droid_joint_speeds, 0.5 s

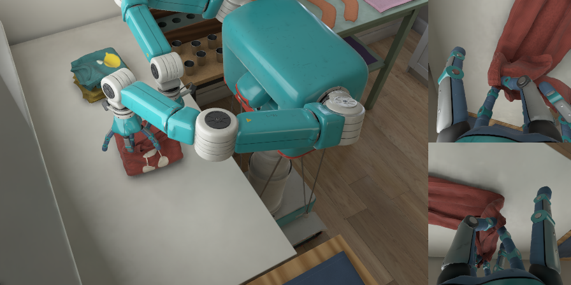R joints 108 40 -87 113 99 -66 30, 385 -23 915, 8 16 -98, 43 88 18, 1, tips 0 -15 121, 81 0 120, 0 -1 122, -76 0 122. L joints 103 11 -78 59 -89 95 -49, 512 -25 908, 8 16 -98, -43 -89 -18, 0, tips 0 10 122, 76 0 122, 0 -3 125, -76 0 122. Torso joints 351. Base. Camera 622 678 1799, -29 -54 -79, -88 47 1

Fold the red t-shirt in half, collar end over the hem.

[-0.01, -0.14, 0.04, -0.16, 0.04, -0.03, -0.17, 1.00, 0.000, 0.000, 0.000, 0.000, 0.000, 0.000, 0.000, 0.000, 0.000, 0.000, 0.000, 0.000, -0.06, 0.20, 0.00, 0.22, 0.01, 0.01, 0.16, 1.00, 0.000, 0.000, 0.000, 0.000, 0.000, 0.000, 0.000, 0.000, 0.000, 0.000, 0.000, 0.000, 0.000, -0.001, 0.010, -0.173]
